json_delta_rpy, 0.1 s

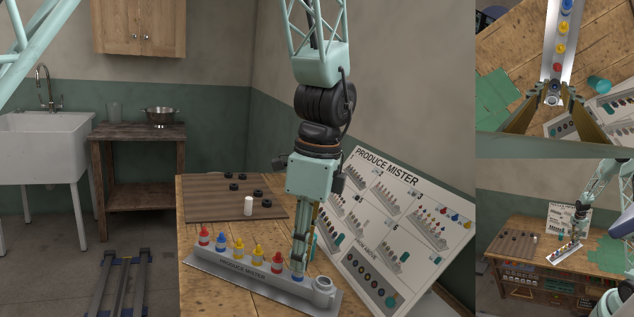R 648 -82 958, 0 0 -100, 96 27 0, 34. Base. Camera 114 -346 1374, 71 62 -33, 67 -74 6

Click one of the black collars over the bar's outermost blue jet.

{"arm": {"position": {"x": 0.1, "y": 0.0, "z": -6.0}, "rotation": {"roll": -0.1, "pitch": -0.1, "yaw": 0.0}, "grip": 0.15}}
